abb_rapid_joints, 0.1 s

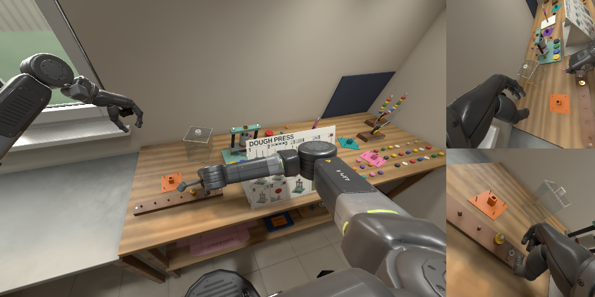R joints 71 28 -96 108 31 -74 85, 455 -42 62, -1 0 -100, 99 10 -1, 16, tips 17 26 106, 17 69 108, 6 44 74, -10 40 66, -21 39 60. L joints 87 35 -60 70 91 -80 -22, 588 177 333, 0 0 -100, -58 82 0, 27, tips 15 -26 125, 24 -68 125, 6 -68 125, -10 -40 66, -21 -39 59. Torso joints 355. Base. Head -15 42. Camera 78 -20 633, 71 -19 -68, -26 -97 0
T_ROB_R: MoveAbsJ [71.0,28.2,-96.5,107.8,31.5,-74.5,84.8], vmax, fine, tool0;
T_ROB_R: g_MoveTo 15.6;
T_ROB_R: Set_thumb [16.6,25.6,106.4];
T_ROB_R: Set_index [17.1,68.5,107.5];
T_ROB_R: Set_middle [6.3,43.8,74.0];
T_ROB_R: Set_ring [-10.2,40.3,65.9];
T_ROB_R: Set_little [-21.1,38.7,59.8];
T_ROB_L: MoveAbsJ [86.7,35.1,-60.3,70.1,91.0,-80.1,-21.6], vmax, fine, tool0;
T_ROB_L: g_MoveTo 27.0;
T_ROB_L: Set_thumb [14.5,-25.9,124.9];
T_ROB_L: Set_index [23.6,-67.6,125.4];
T_ROB_L: Set_middle [5.9,-68.3,124.9];
T_ROB_L: Set_ring [-10.2,-40.0,66.0];
T_ROB_L: Set_little [-21.2,-39.3,59.3];
Set_torso [354.5];
Set_base [0.0,0.0,0.0];
Set_head [-15.0,42.1];

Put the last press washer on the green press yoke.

T_ROB_R: MoveAbsJ [69.7,27.6,-97.2,106.3,29.6,-73.3,85.4], vmax, fine, tool0;
T_ROB_R: g_MoveTo 15.8;
T_ROB_R: Set_thumb [16.7,25.0,105.8];
T_ROB_R: Set_index [16.8,68.3,107.5];
T_ROB_R: Set_middle [6.3,43.8,74.1];
T_ROB_R: Set_ring [-10.3,40.3,65.7];
T_ROB_R: Set_little [-21.6,39.5,59.1];
T_ROB_L: g_MoveTo 26.9;
T_ROB_L: Set_thumb [14.6,-26.0,124.9];
T_ROB_L: Set_index [23.7,-67.5,125.4];
T_ROB_L: Set_middle [5.9,-68.4,124.9];
T_ROB_L: Set_ring [-10.3,-39.9,66.0];
T_ROB_L: Set_little [-21.5,-39.3,58.6];
Set_base [-0.1,0.0,0.0];
